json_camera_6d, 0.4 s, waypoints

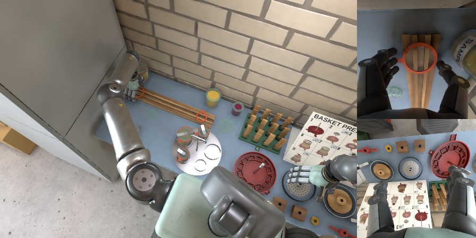R 498 242 1007, 1 42 91, -91 -36 18, 126, tips 0 -75 145, 23 74 147, 0 74 147, -23 74 147. L -226 -148 1453, 1 42 91, 49 -79 36, 86, tips 0 54 145, 23 -49 147, 0 -50 147, -23 -48 147. Base. Camera 1291, -1 -41 -91
{"right": {"position": [0.498, 0.242, 1.007], "rotation": [-0.405, 0.832, -0.378, -0.914, -0.364, 0.178], "gripper": 0.126, "thumb": [0.000, -0.075, 0.145], "index": [0.023, 0.074, 0.147], "middle": [0.000, 0.074, 0.147], "ring": [-0.023, 0.074, 0.147]}, "left": {"position": [-0.226, -0.148, 1.453], "rotation": [-0.871, -0.441, 0.218, 0.491, -0.793, 0.360], "gripper": 0.086, "thumb": [0.000, 0.054, 0.145], "index": [0.023, -0.049, 0.147], "middle": [0.000, -0.050, 0.147], "ring": [-0.023, -0.048, 0.147]}, "base": [0.000, 0.000, 0.000]}

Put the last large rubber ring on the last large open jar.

{"right": {"position": [0.498, 0.242, 1.007], "rotation": [-0.405, 0.835, -0.372, -0.914, -0.365, 0.177], "gripper": 0.126, "thumb": [0.000, -0.075, 0.145], "index": [0.023, 0.074, 0.147], "middle": [0.000, 0.074, 0.147], "ring": [-0.023, 0.074, 0.147]}, "left": {"position": [-0.231, -0.149, 1.433], "rotation": [-0.871, -0.440, 0.218, 0.491, -0.793, 0.360], "gripper": 0.083, "thumb": [0.000, 0.052, 0.145], "index": [0.023, -0.048, 0.146], "middle": [0.000, -0.048, 0.147], "ring": [-0.023, -0.048, 0.147]}, "base": [0.000, 0.000, -0.001]}
